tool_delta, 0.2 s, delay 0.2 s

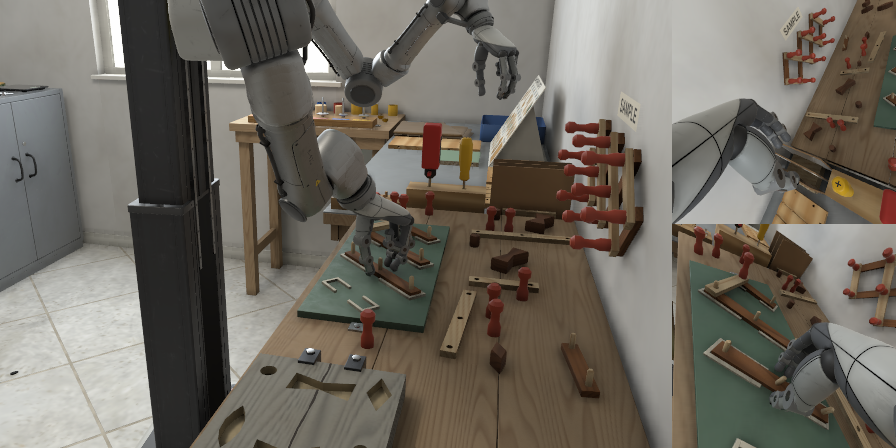R 82 411 980, 1 100 3, 86 -2 51, 29, tips 14 25 135, 26 70 136, 7 70 135, -11 46 61. L 361 167 1427, 0 100 0, -59 0 80, 45, tips 14 -20 134, 26 -82 135, 7 -81 136, -11 -44 71. Camera 1275, 0 33 95, 100 0 0

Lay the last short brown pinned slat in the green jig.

R456507458501499508530t498486499i500518500m500518500r500498509 L500500500500500500500t500500500i500500500r500500500
